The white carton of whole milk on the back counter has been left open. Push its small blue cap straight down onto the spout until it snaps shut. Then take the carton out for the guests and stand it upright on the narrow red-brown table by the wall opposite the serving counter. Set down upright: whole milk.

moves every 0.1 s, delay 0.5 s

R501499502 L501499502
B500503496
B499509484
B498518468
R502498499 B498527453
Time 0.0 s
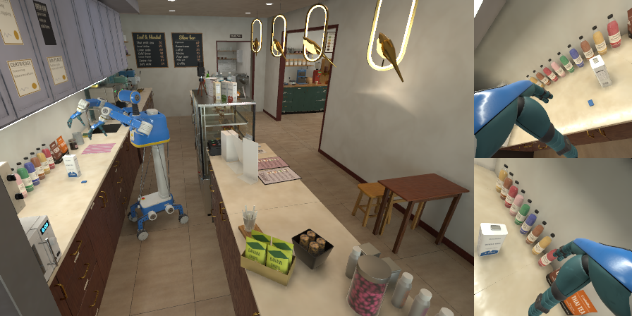C524 R119676821500600500418500442096t515488623i521606624m504606625e137643919 L214673737500600500581500558096t515512623i521394624m504394625e311658746

B498535441
B498540433
L505501494 B498542428
B498542427
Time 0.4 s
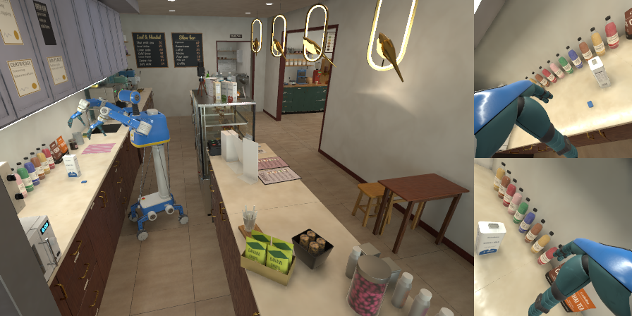C524 R119677826500600500416500446096t515488623i521606624m504606625e141643922 L209673737501600500584500554096t515512623i521394624m504394625e307658742

B498539431
B498535439
B498529449
B498521463
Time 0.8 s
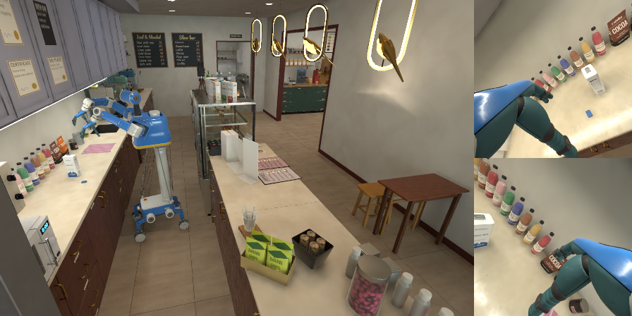C524 R123676839500600500407500463096t515488623i521606624m504606625e162643930 L195673735500600500593500537096t515512623i521394624m504394625e291658722

B499511478
hold
hold
hold
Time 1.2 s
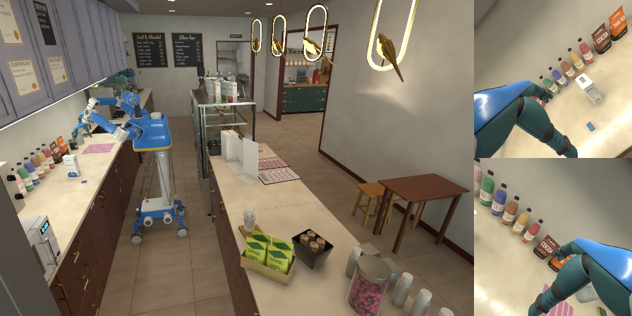C524 R128676851500600500402500480096t515488623i521606624m504606625e184643934 L180674735500600500598500520096t515512623i521394624m504394625e272658706

hold
hold
hold
hold
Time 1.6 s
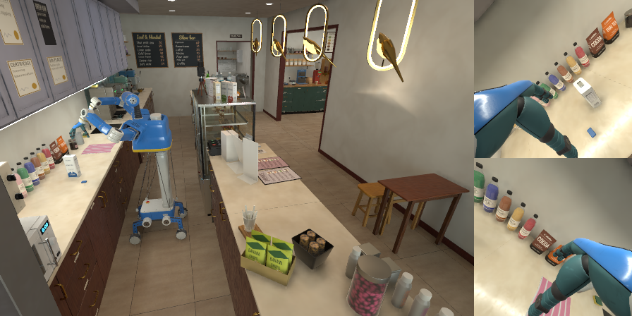C524 R130676855500600500401500484096t515488623i521606624m504606625e189643936 L177674737500600500599500516096t515512623i521394624m504394625e268657703

hold
hold
hold
R502499506500501500500 L501504501500503500500t500496501i500504501m500505500
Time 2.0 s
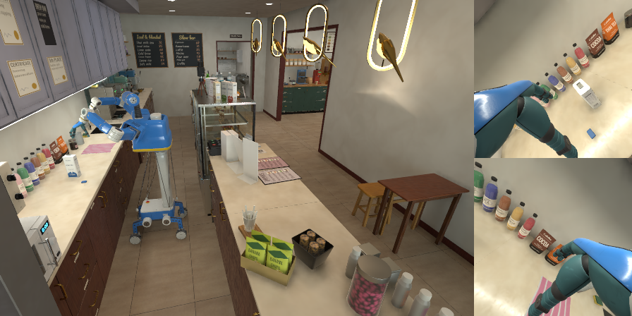C524 R129677855500600500401500484096t515488623i521606624m504606625e188643935 L177673738500600500599500516096t515512623i521394624m504394625e268658703

R503499509500502500500 L499511500500507500500t500489501i500512501m500512500
R504499515500503500500 L497523497500512500500i500513501m500512500
R505499521500505500500 L496533495500517501500t500487500i500512500m500512500
R507499530500507500500 L494543494500523500500t500488500i500511500m500512500
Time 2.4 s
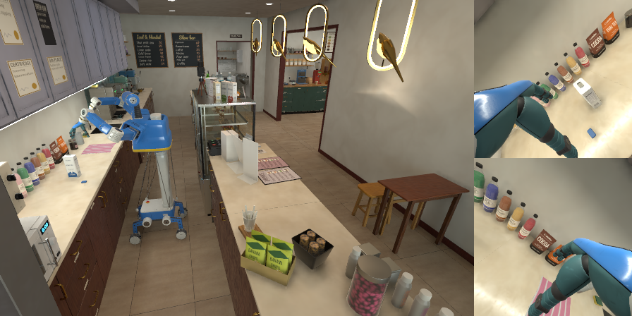C524 R130676855500600500401500484096t515488623i521606624m504606625e188643935 L177674737500600500599500516096t515512623i521394624m504394625e268658703

R509498536500508500500 L493548494500526500500t500488500i500510500m500512500
R510498541500509500500 L492550495499527500500t500490500i500506500m500503500
R510499544500510500500 L492551495499527501500t500496500i500503500m500504500
R510499545500511500500 L492550495500527501500t500490500i500506500m500504500
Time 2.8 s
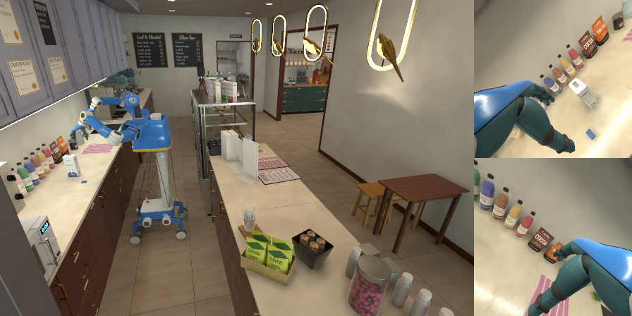C524 R131677861500600500401500489096t515488623i521606624m504606625e191643939 L175682736500600500600500500078t515500624i521408626m504406625e266670701

R510499545500510500500 L492551494500527500500t501480497i500514498m500509498
R509499544500510500500 L491551494499528500500t500496500i500503500m500502500
R509499544500510500500 L491551494499528500500t500507500i500496500m500498500
R510499544500510500500 L491551494500528501500
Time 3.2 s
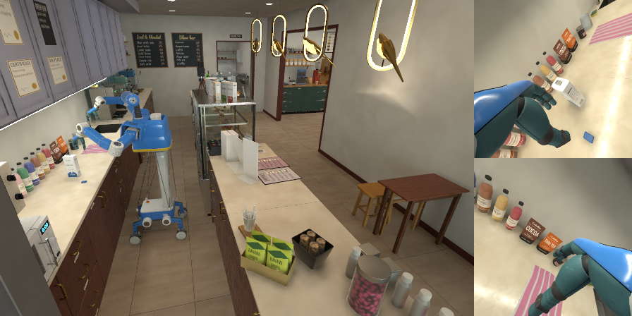C524 R134677878500600500400500503096t515488623i521606624m504606625e200645948 L171706733500600500591500459057t515488624i521417626m504416625e265689700

R510499543500510500500 L492550494500527501500i500495500
R510499541500510500500 L492551494499527501500
R509499539500510500500 L493550494499525500500
R507499534501508500500 L494546496499521500500
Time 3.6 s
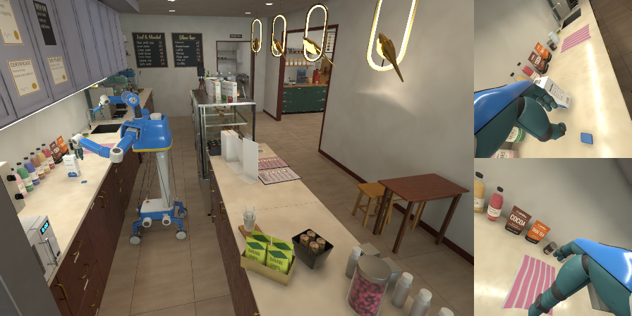C524 R137677894500600500401500516096t515488623i521606624m504606625e212647956 L168725730500600500572500430044t515480624i521423625m504420625e260702703

R506499526501506500500 L496539497499517501500
R505499518500504500500 L498529498499511501500
R504498512500503500500 L500518499500506500500
L501507500
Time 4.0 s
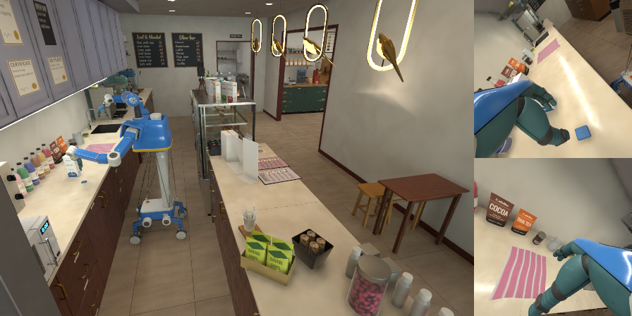C524 R141677913499600499405500531096t515488623i521606624m504606625e223649961 L164749727500600501537500407055t515488624i521418625m504418625e251712708

hold
R501499500
hold
hold
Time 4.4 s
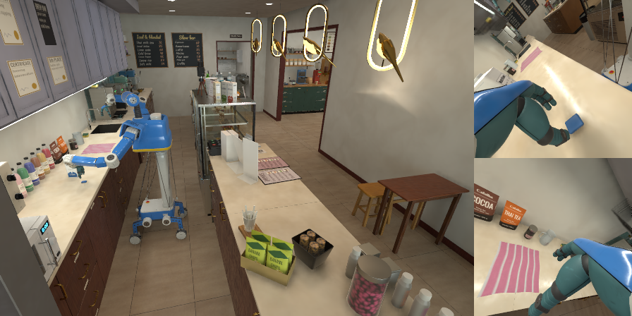C524 R142677920500600500407500536096t515488623i521606624m504606625e229650963 L163760727500600501524500403055t515488624i521418625m504418625e245717711

hold
hold
R503498500 L502497500
hold
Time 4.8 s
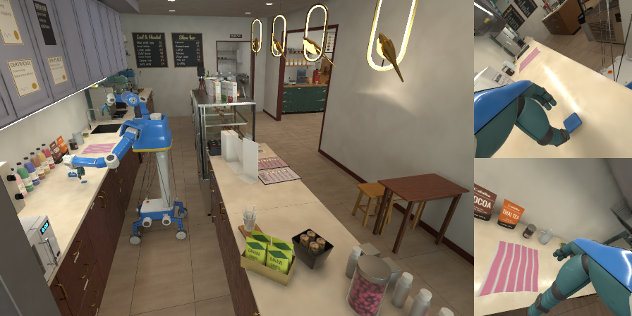C524 R142677920500600500407500537096t515488623i521606624m504606625e229650963 L163761727500600501524501403055t515488624i521418625m504418625e245717711

hold
R501498500 L501498500
hold
hold
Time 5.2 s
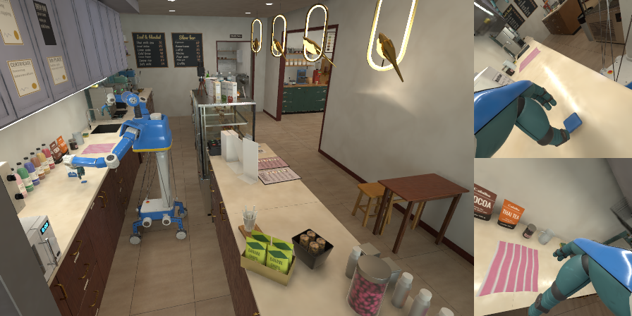C524 R142677920500600500407500537096t515488623i521606624m504606625e229650963 L163761727500600500524500403055t515488624i521418625m504418625e246717711

L501499500500496500500t500495500i500505500m500505500
L501500500500491500500
L502501501499484500500t500496500
L502502501499478500500t500492500i500504500
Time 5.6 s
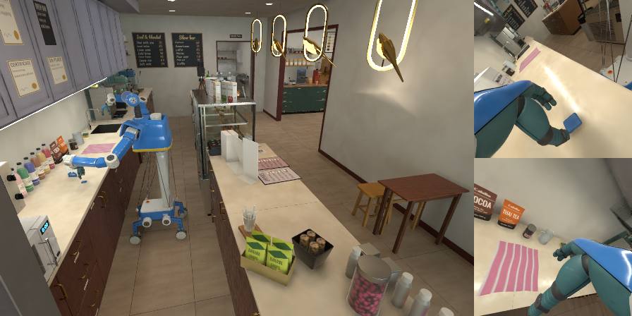C524 R142676920500600500407500537096t515488623i521606624m504606625e229650963 L163760727500600501524500403055t515488624i521418625m504418625e246717711

L502502501500474501500t499500500i500501500e524501496
L502503501500473501500t500493499i500505499m500503499
L502503500500473500500t500503500i500499500m500501500
L502503501500473500500
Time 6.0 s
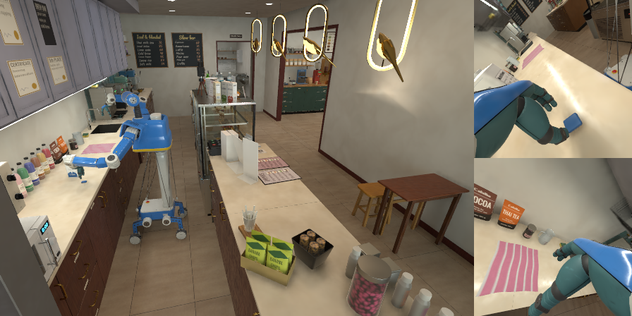C524 R142676920500600500407500537096t515488623i521606624m504606625e229650963 L163761727500600500536500407046t515484624i521423625m504422625e249718711

L502503501500472500500m500499501
L502503501500472501500
L502503501500472501500
L502503501500473500500
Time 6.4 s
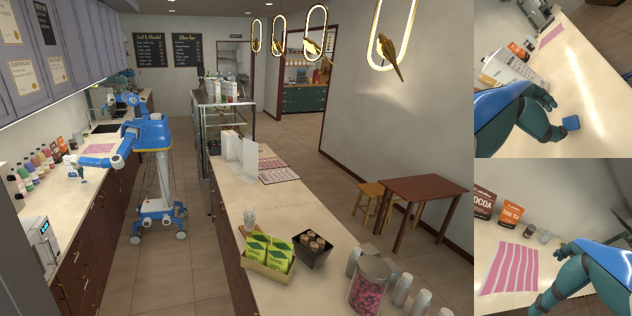C524 R143676920500600500407500537096t515488623i521606624m504606625e229649963 L164763727500600499568499426039t515479624i521426625m504424624e259718709

L502502501501472500500
L502503501501472500500
L501503501500472500500
L501504501500473500500
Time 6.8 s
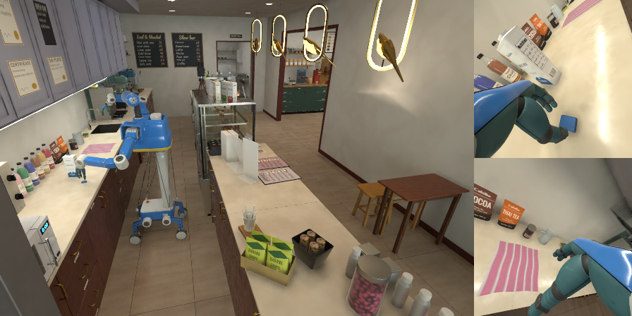C524 R143676920500600500407500537096t515488623i521606624m504606625e229649963 L164765727500600499593500463045t515483624i521424625m504423625e267719709

L501506501500477500500
L502510501500483500500
L502512500499490500500
L501512500499495500500
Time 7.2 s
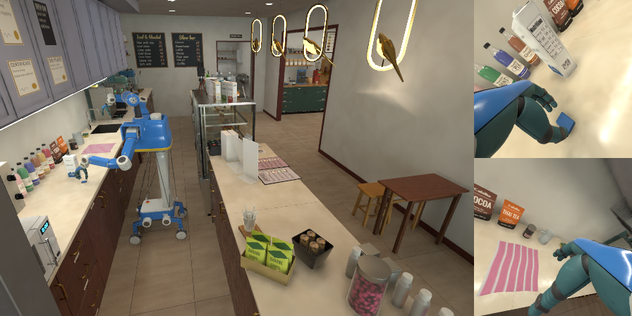C524 R143676920500600500407500537096t515488623i521606624m504606625e229649963 L164766727500600500600500497045t515483624i521424625m504423625e270723711

L501509500
L501505500
hold
L501500500
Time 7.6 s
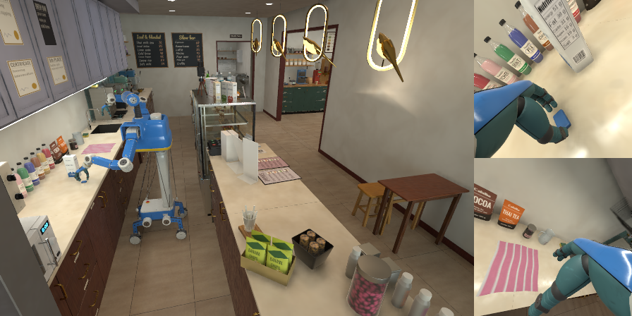C524 R142676920500600500407500537096t515488623i521606624m504606625e229649963 L165771728500600499597500523045t515483624i521424625m504423625e270729716

hold
hold
L501499500t500495500i500505500m500505500
L501498500
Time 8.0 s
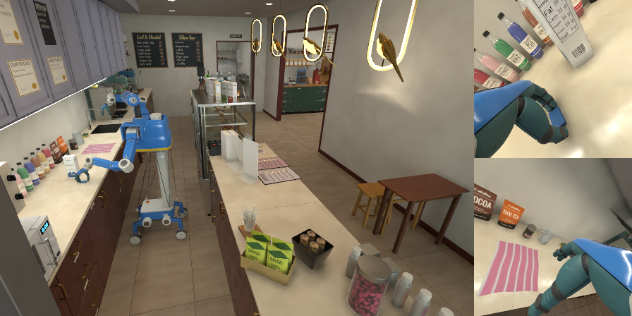C524 R142676920500600500407500537096t515488623i521606624m504606625e229649963 L165773728500600499597500524045t515483624i521424625m504423625e270730717

Lt500495500m500505500
Lt500499500i500501500m500501500
Lt501486497i500508498m500504498
Lt502473493i499516496m500508497
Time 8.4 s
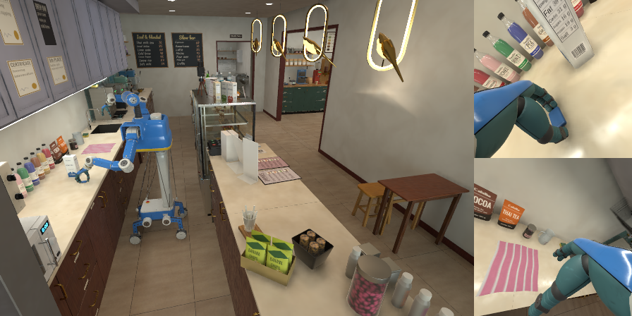C524 R143676920500600500407500537096t515488623i521606624m504606625e229649963 L165773728500600499597500524044t515483624i521424625m504424625e270730717

Lt503464488i499522494m500512496
Lt503466489
Lt503466488i500523493m500513496
hold
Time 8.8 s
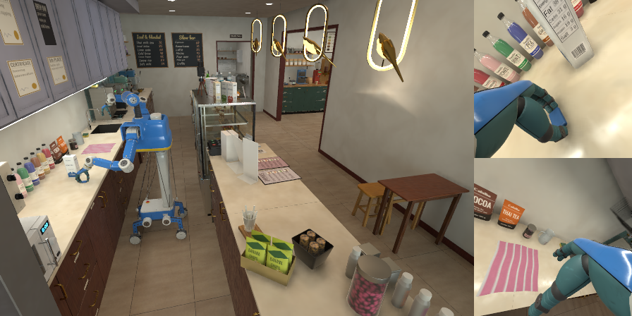C524 R142676920500600500407500537096t515488623i521606624m504606625e229649963 L165773728500600499597500524038t515480624i521428625m504427625e270730717

hold
Lt502474493i499517496m501510498
Lt500491498i499506499m500503499
Lt500501500i500499500m500499500
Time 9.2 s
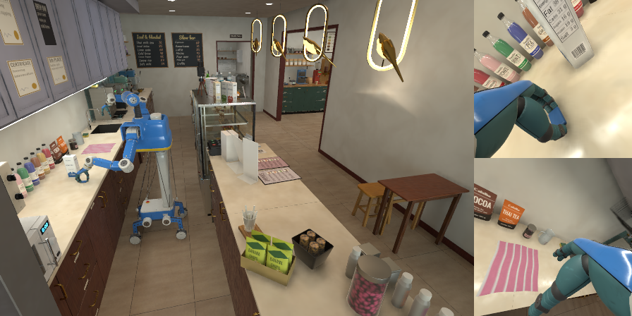C524 R142676920500600500407500537096t515488623i521606624m504606625e229649963 L165773728500600499597500524036t515478624i521428625m504427625e270730717

Lt500503500i500497500m500497500
Lt500504500i500495500m500495500
Lt500510500i500490500m500490500
Lt500508500i500493500m500493500
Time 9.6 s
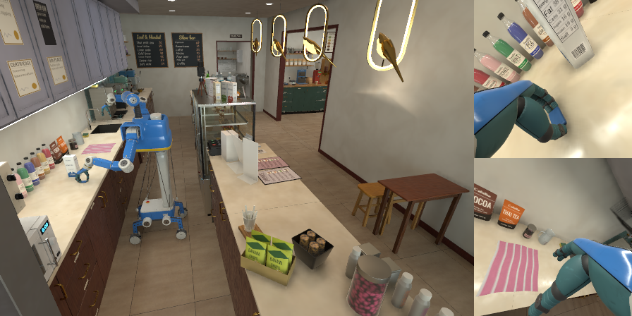C524 R142676920500600500407500537096t515488623i521606624m504606625e229649963 L165773728500600499597500524037t515479624i521427625m504427625e270730717

Lt500505500i500496500m500496500
hold
Lm500501500
hold
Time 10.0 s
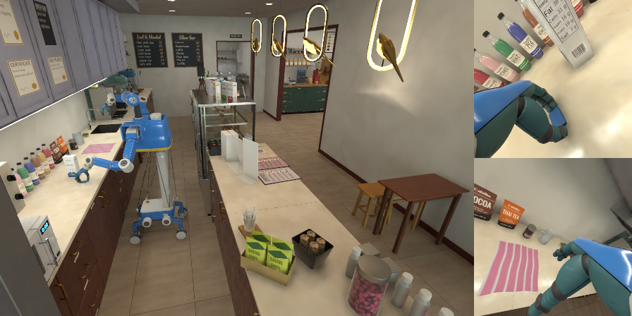C524 R142676920500600500407500537096t515488623i521606624m504606625e229649963 L165773728500600499597500524047t515484624i521422625m504422625e270730717

hold
hold
hold
L501498500
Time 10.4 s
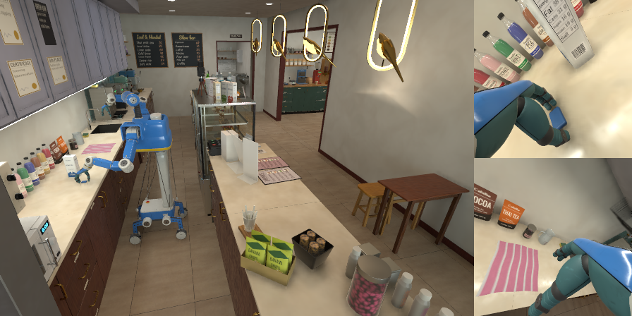C524 R142676920500600500407500537096t515488623i521606624m504606625e229649963 L165773728500600499597500524056t515489624i521418625m504418625e270730717

L501493500
L501486500
L501478500
L501473501
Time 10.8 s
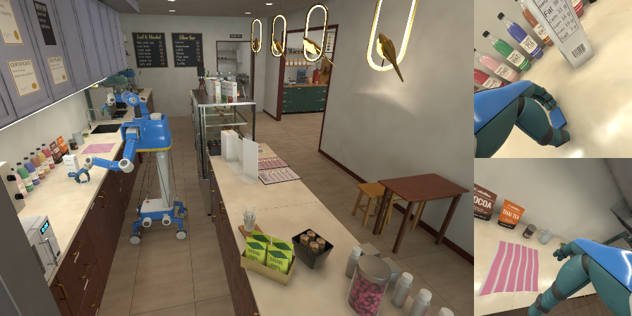C524 R142676920500600500407500537096t515488623i521606624m504606625e229649963 L165773728500600499597500524056t515489624i521418625m504418625e270730717

L501475501
L500480500
L501490500
hold
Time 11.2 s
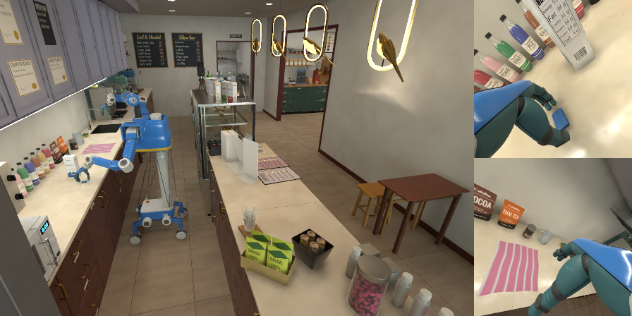C524 R142676920500600500407500537096t515488623i521606624m504606625e229649963 L165767728500600499597500524056t515489624i521418625m504418625e269728715

hold
hold
L501499500500504500500t500495500i500505500m500505500
L501500500501509500500
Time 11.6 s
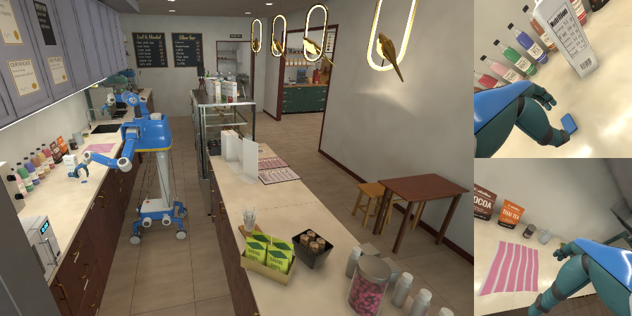C524 R142676920500600500407500537096t515488623i521606624m504606625e229649963 L164761728500600499597500524056t515489624i521418625m504418625e268726713

L501501499500517500500t500499500i500501500m500501500
L501502499500522500500t500491499i500505499m500503499
L501502499500526500500t500498500i500501500m500501500
L501502500501527501500t500492499i500506499m500504499
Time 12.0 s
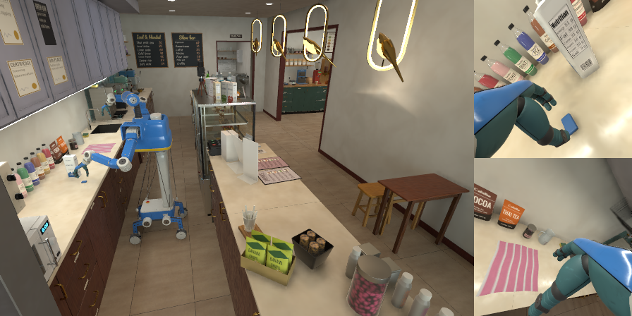C524 R142676920500600500407500537096t515488623i521606624m504606625e229649963 L165761728500600499598500520052t515487624i521420625m504421625e268725713

L501502500501528501500t500502500i500499500m500500501
L501503500500528500500m500499500
L501503499500528500500
L501503500500529500500
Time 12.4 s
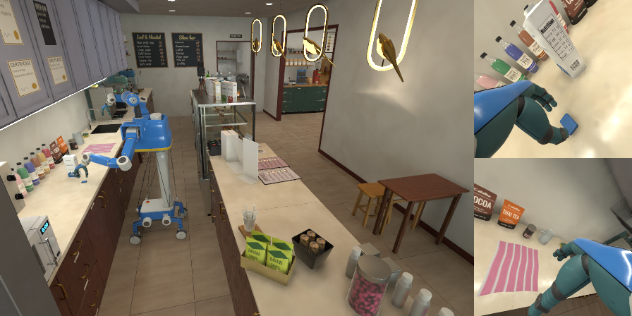C524 R143676920500600500407500537096t515488623i521606624m504606625e229649963 L165762728501600499600499493043t515481624i521424625m504423625e270721710

L501503500500528500500
L502503500500529500500
L501503500500528500500
L501503500500529500500
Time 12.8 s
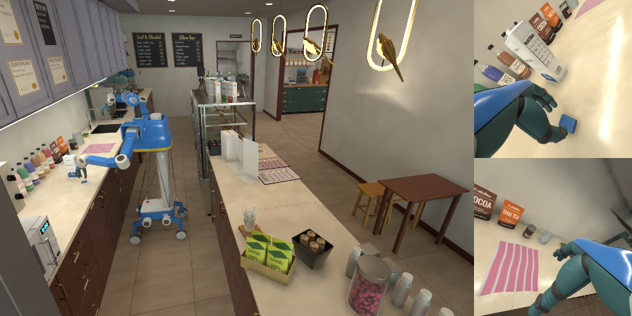C524 R143676920500600500407500537096t515488623i521606624m504606625e229649963 L165764727500600500589500455044t515482624i521423625m504423625e267717708

L501503500500528500500
L501504500500527500500
L501506500500523500500
L501509500500518500500
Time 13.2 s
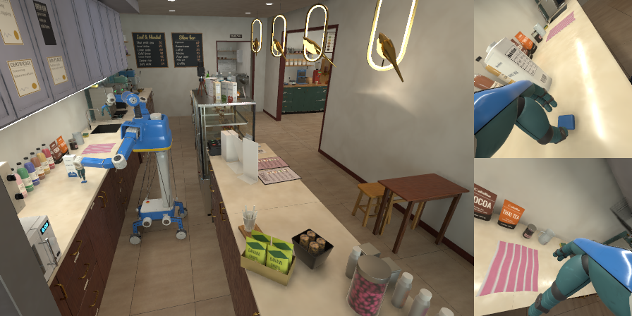C524 R143676920500600500407500537096t515488623i521606624m504606625e229649963 L165766727500600500560500420045t515483624i521423625m504423625e259717709

L502511501500510500500
L501512500499505500500
L501509500
L501505500
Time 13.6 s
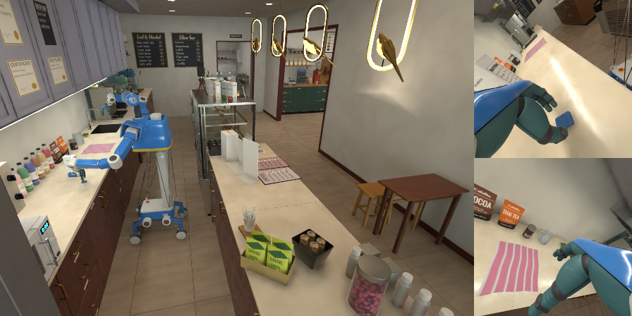C524 R142676920500600500407500537096t515488623i521606624m504606625e229649963 L165768727500600501528500404045t515483624i521423625m504423625e249718711

hold
hold
Lt500495500i500504500m500504500
L501498500
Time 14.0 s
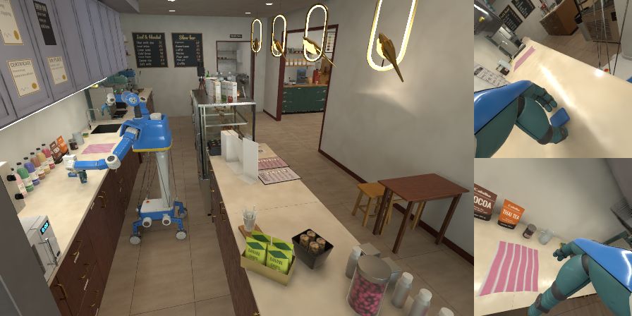C524 R143676920500600500407500537096t515488623i521606624m504606625e229649963 L165773727501600500521500402045t515483624i521423625m504423625e246720712

Lm500504500
Lt500497500i500504500m500504500
Lt500497500i500504500m500504500
Lm500504500
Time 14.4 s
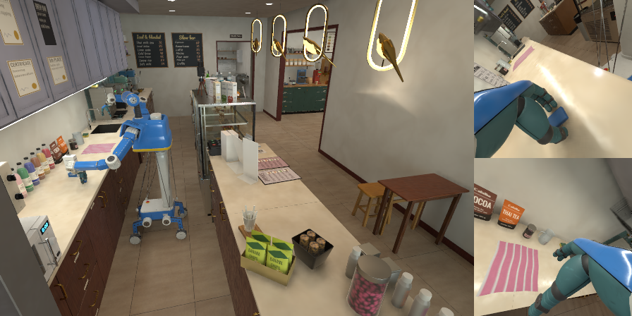C524 R143676920500600500407500537096t515488623i521606624m504606625e229649963 L165773727501600500521500402044t515482624i521424625m504423625e246720713

Lt500497500i500504500m500504500
Lt500497500m500504500
Li500503500m500504500
Lt500502500i500504500m500504500
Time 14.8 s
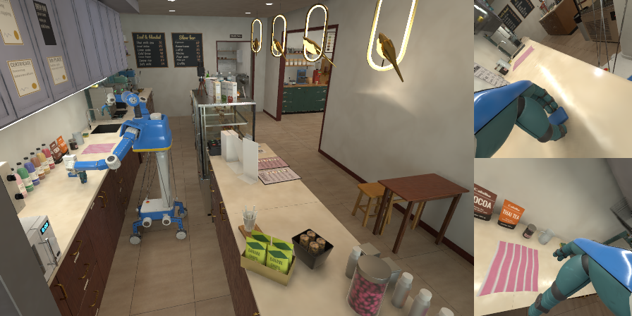C524 R142676920500600500407500537096t515488623i521606624m504606625e229649963 L165773727501600500521500402033t515477624i521430625m504430625e246720712

Lt500495499i500502499m500501499
Lt501481495i499510497m500505498
Lt503468489i499516494m500508496
L501495500t503467487i499519493m500510496
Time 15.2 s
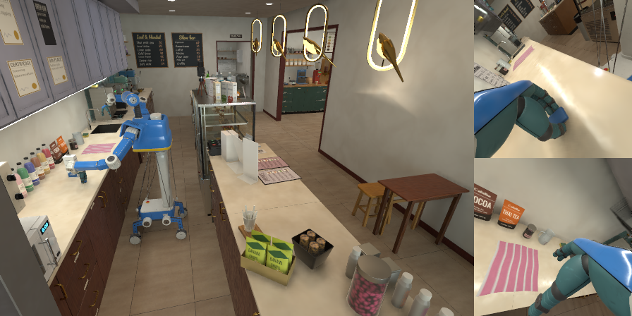C524 R142676920500600500407500537096t515488623i521606624m504606625e229649963 L165773727501600500522500402028t515476624i521432625m504433625e246720712

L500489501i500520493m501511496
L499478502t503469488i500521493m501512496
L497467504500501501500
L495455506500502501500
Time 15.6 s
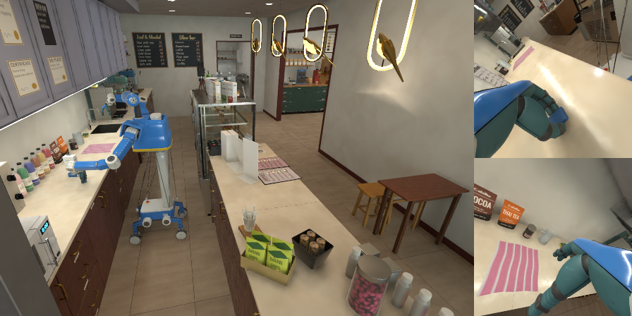C524 R142676920500600500407500537096t515488623i521606624m504606625e229649963 L165773727501600500522500402024t515473624i521434625m504434625e246720712

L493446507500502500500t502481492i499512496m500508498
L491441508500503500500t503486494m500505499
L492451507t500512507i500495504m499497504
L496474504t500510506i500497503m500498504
